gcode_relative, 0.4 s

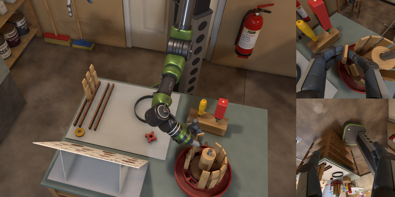R 389 -378 231, -19 25 -95, -96 -27 12, 126, tips 0 -75 146, 12 74 147, -12 74 147. L 314 658 202, -73 12 -67, 20 98 -5, 6, tips 0 11 145, 12 -12 146, -12 -12 146. Base. Camera 802 1046 1233, -32 -51 -80, -85 52 0

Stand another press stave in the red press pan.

T1 G91 G1 X-0.1 Y-0.3 Z-0.1
T2 G91 G1 X-0.4 Y0.1 Z-0.2 A0.0 B0.0 C0.0 S0.0
